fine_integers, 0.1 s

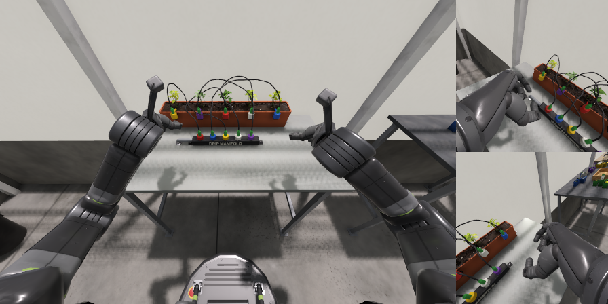R 473 -232 211, 69 32 -64, 42 -91 0, 25, tips 16 19 107, 16 74 107, 7 43 74, -10 40 66, -21 39 60. L 511 181 220, 65 -39 -65, -51 -86 0, 14, tips 18 -27 107, 17 -68 108, 6 -44 75, -10 -40 66, -21 -39 59. Base. Head 0 45. Camera 104 -1 533, 66 0 -75, 0 -100 0
47277,-23213,21136,-26298,-5852,-12225,2464,1592,1918,10652,1634,7441,10746,657,4322,7393,-975,3990,6580,-2100,3921,5986,51120,18054,21987,25774,-7146,11816,1355,1757,-2701,10656,1726,-6755,10776,575,-4357,7473,-985,-4036,6615,-2124,-3932,5924,0,0,0,-22,7848

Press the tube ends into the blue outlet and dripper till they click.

47271,-23232,21132,-26299,-5844,-12233,2520,1584,1867,10641,1625,7426,10739,659,4324,7403,-981,3980,6572,-2072,3926,5997,47950,20202,21528,26136,-6157,12280,1374,1754,-2708,10655,1721,-6796,10832,570,-4366,7473,-987,-4038,6630,-2095,-3935,5925,-10,9,3,-24,7845
